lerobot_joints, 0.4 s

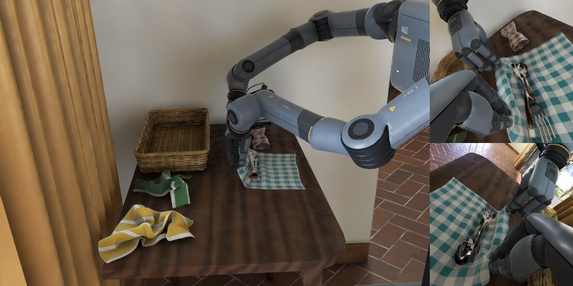R joints 48 73 -64 94 117 -51 -65, 546 -265 72, 1 0 -100, 18 98 0, 0, tips 16 38 124, 24 49 124, 6 51 125, -13 48 121. L joints 51 17 -56 80 65 -59 -24, 556 -118 72, 1 0 -100, -14 99 0, 0, tips 15 -40 124, 24 -52 125, 6 -47 124, -13 -47 121. Torso joints 660. Base. Camera 647 1064 648, -1 -92 -40, -100 3 -4
{"right_j1.pos": 48.5, "right_j2.pos": 72.6, "right_j3.pos": -64.3, "right_j4.pos": 93.9, "right_j5.pos": 116.8, "right_j6.pos": -50.8, "right_j7.pos": -65.4, "right_grip.pos": 0, "right_thumb_x.pos": 15.5, "right_thumb_y.pos": 37.9, "right_thumb_z.pos": 124.3, "right_index_x.pos": 23.6, "right_index_y.pos": 48.6, "right_index_z.pos": 124.3, "right_middle_x.pos": 5.6, "right_middle_y.pos": 50.6, "right_middle_z.pos": 125.2, "right_ring_x.pos": -12.6, "right_ring_y.pos": 48.0, "right_ring_z.pos": 121.2, "left_j1.pos": 50.7, "left_j2.pos": 17.3, "left_j3.pos": -56.4, "left_j4.pos": 80.2, "left_j5.pos": 65.3, "left_j6.pos": -58.9, "left_j7.pos": -24.2, "left_grip.pos": 0, "left_thumb_x.pos": 15.4, "left_thumb_y.pos": -40.4, "left_thumb_z.pos": 123.9, "left_index_x.pos": 23.9, "left_index_y.pos": -52.0, "left_index_z.pos": 125.4, "left_middle_x.pos": 5.6, "left_middle_y.pos": -47.1, "left_middle_z.pos": 124.5, "left_ring_x.pos": -12.6, "left_ring_y.pos": -47.3, "left_ring_z.pos": 121.1, "t1.pos": 659.6, "forward.pos": 0.0, "left.pos": 0.0, "turn_left.pos": 0.0}

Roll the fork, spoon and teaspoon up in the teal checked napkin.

{"right_j1.pos": 47.9, "right_j2.pos": 75.1, "right_j3.pos": -64.0, "right_j4.pos": 97.2, "right_j5.pos": 116.9, "right_j6.pos": -50.2, "right_j7.pos": -64.4, "right_grip.pos": 0, "right_thumb_x.pos": 19.2, "right_thumb_y.pos": 60.6, "right_thumb_z.pos": 115.5, "right_index_x.pos": 22.7, "right_index_y.pos": 36.8, "right_index_z.pos": 119.7, "right_middle_x.pos": 5.6, "right_middle_y.pos": 42.8, "right_middle_z.pos": 121.1, "right_ring_x.pos": -13.2, "right_ring_y.pos": 48.6, "right_ring_z.pos": 121.2, "left_j1.pos": 49.4, "left_j2.pos": 18.8, "left_j3.pos": -56.6, "left_j4.pos": 84.6, "left_j5.pos": 63.7, "left_j6.pos": -59.8, "left_j7.pos": -21.6, "left_grip.pos": 0, "left_thumb_x.pos": 19.2, "left_thumb_y.pos": -62.3, "left_thumb_z.pos": 115.0, "left_index_x.pos": 22.9, "left_index_y.pos": -35.5, "left_index_z.pos": 118.5, "left_middle_x.pos": 5.6, "left_middle_y.pos": -42.0, "left_middle_z.pos": 121.8, "left_ring_x.pos": -13.1, "left_ring_y.pos": -48.0, "left_ring_z.pos": 121.1, "t1.pos": 659.6, "forward.pos": 0.0, "left.pos": 0.0, "turn_left.pos": 0.0}
